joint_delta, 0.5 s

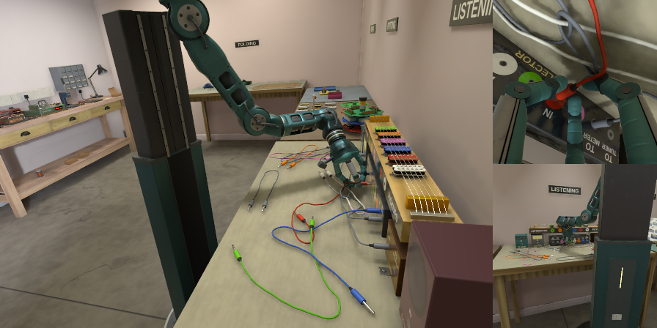R joints -52 22 67 -52 -90 -58, 469 292 43, 41 9 -91, -46 88 -12, 22, tips 0 -19 152, 17 10 153, -17 10 153. Torso joints 811. Base. Camera 705 -618 505, -57 73 -38, 81 58 -10

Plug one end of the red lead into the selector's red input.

R501516481507486502478t500500500i492495500m508495500 B500500500
